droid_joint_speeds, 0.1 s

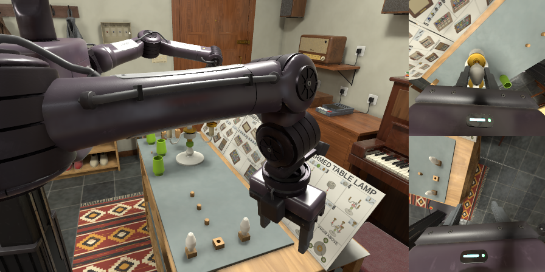R joints 120 64 -118 94 -76 13 88, 530 -360 370, 18 11 -98, 53 -85 0, 68. L joints 107 47 -128 52 -76 24 59, 570 490 306, 0 1 -100, -58 -82 -1, 33. Torso joints 880. Base. Camera 325 -672 714, 16 90 -41, 99 -17 1

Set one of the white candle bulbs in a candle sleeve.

[0.00, 0.00, 0.00, 0.00, 0.00, 0.00, 0.00, 0.38, -0.03, -0.09, -0.05, -0.05, -0.04, -0.05, 0.02, 1.00, 0.000, 0.000, 0.000, 0.00]
